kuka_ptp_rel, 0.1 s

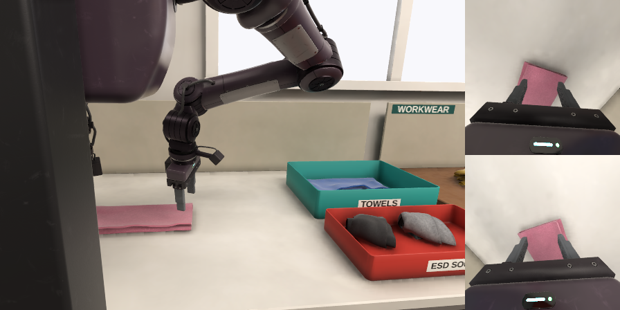R joints 57 46 -94 119 -67 -49 83, 366 -144 903, 30 -2 -95, -90 34 -29, 62. L joints 73 33 -112 116 -65 -44 98, 366 103 904, 30 2 -95, 90 32 29, 62. Torso joints 860. Base. Camera -374 -174 1210, 96 -12 -25, -12 -99 2

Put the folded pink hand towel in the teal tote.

R: PTP_REL {A1 -0.18, A2 -0.19, A3 1.42, A4 -1.00, A5 -1.10, A6 2.13, A7 3.28}
L: PTP_REL {A1 -0.29, A2 0.31, A3 1.42, A4 -1.01, A5 -0.66, A6 2.24, A7 2.48}
